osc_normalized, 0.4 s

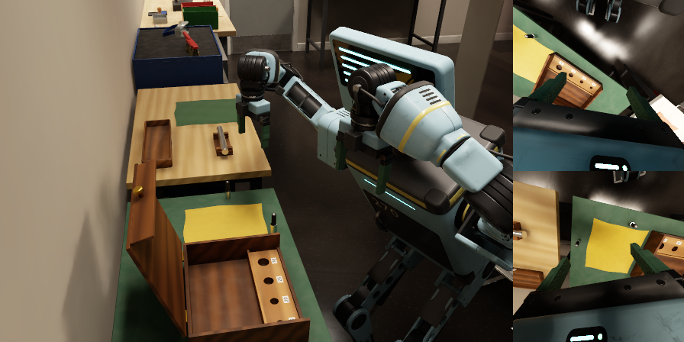R 341 -393 263, 0 1 -100, 0 100 1, 110. L 361 54 356, 0 0 -100, 0 100 0, 110. Base. Camera 1023 631 871, -48 -71 -51, -83 56 0

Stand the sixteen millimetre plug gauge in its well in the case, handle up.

[-0.028, -0.203, -0.162, -0.001, 0.004, 0.015, -1.00, 0.000, 0.000, 0.000, 0.000, 0.000, 0.000, -1.00, 0.000, 0.000, 0.000]
